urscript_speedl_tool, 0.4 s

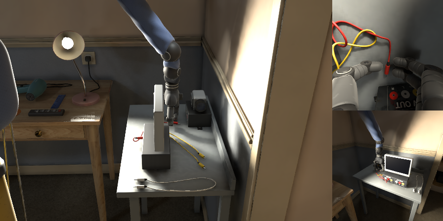R 28 773 1378, 0 100 3, 15 -3 99, 23, tips 0 -24 159, 15 22 160, -15 22 160. Base. Camera 787, 0 46 89, 100 0 0

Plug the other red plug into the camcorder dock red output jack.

speedl(in_tool([-0.002, -0.002, 0.032, 0.00, 0.00, 0.00]), a=5)
rq_move(216)
set_thumb([0.000, 0.000, 0.000])
set_index([0.000, 0.000, 0.000])
set_middle([0.000, 0.000, 0.000])
set_base([0.000, 0.000, 0.000])
